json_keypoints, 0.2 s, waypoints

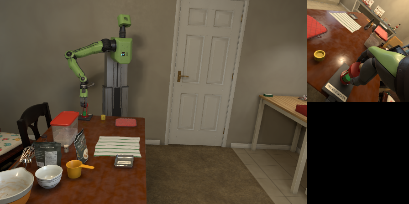R 264 -414 130, -4 1 -100, 95 -30 -4, 52, tips 16 12 125, 22 78 125, 4 80 125, -12 75 122. Base. Camera 2306 -872 773, -84 47 -28, 47 88 6
{"arm": {"points": [268.7, -415.5, 249.9, 229.7, -403.5, 131.4, 298.4, -425.0, 128.6], "thumb": [16.1, 12.0, 124.7], "index": [21.7, 78.5, 125.4], "middle": [3.5, 79.5, 125.3], "ring": [-12.5, 75.1, 121.8]}, "base": [0.0, 0.0, 0.000]}

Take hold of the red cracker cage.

{"arm": {"points": [267.6, -419.8, 249.8, 243.9, -397.6, 130.7, 286.0, -436.8, 128.9], "thumb": [16.3, 36.1, 120.6], "index": [20.7, 69.1, 124.3], "middle": [3.8, 72.9, 124.4], "ring": [-12.5, 75.6, 121.8]}, "base": [0.1, 0.0, 0.001]}
